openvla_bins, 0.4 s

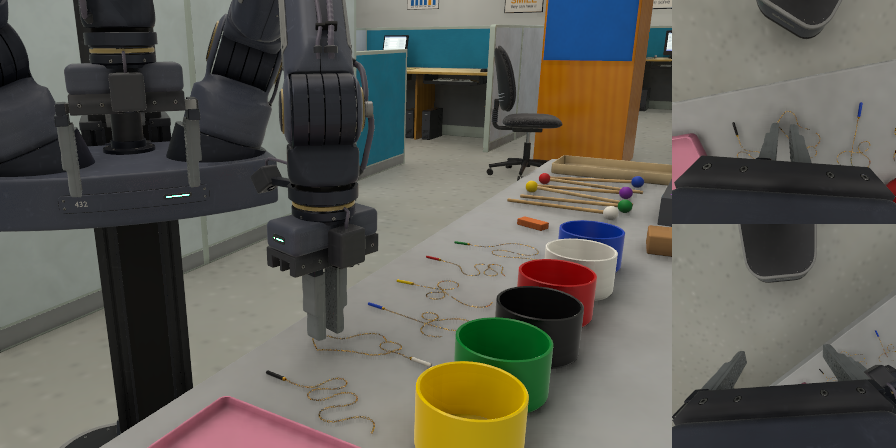R -215 -48 664, 1 96 29, 94 -11 32, 110. L -11 105 654, 1 96 29, 75 -20 63, 14. Camera 320, -1 -96 -29

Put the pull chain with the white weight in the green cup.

128 128 128 128 128 128 255 139 130 122 128 72 109 33
